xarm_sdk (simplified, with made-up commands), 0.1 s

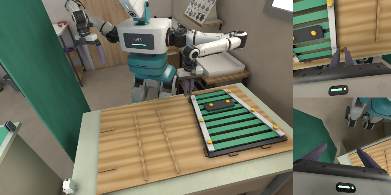R 311 -249 266, 0 0 -100, 0 100 0, 128. L 276 346 98, 0 0 -100, 50 -86 0, 18. Base. Camera 1049 469 724, -69 -35 -64, -38 92 -10
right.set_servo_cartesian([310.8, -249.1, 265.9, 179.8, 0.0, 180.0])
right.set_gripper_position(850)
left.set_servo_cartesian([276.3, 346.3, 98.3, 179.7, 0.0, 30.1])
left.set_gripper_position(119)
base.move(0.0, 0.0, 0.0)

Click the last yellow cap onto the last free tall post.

right.set_servo_cartesian([310.8, -249.2, 265.9, 179.9, 0.0, 180.0])
left.set_servo_cartesian([258.2, 374.8, 90.3, 180.0, 0.0, 30.1])
left.set_gripper_position(0)
base.move(0.1, -0.1, 0.0)
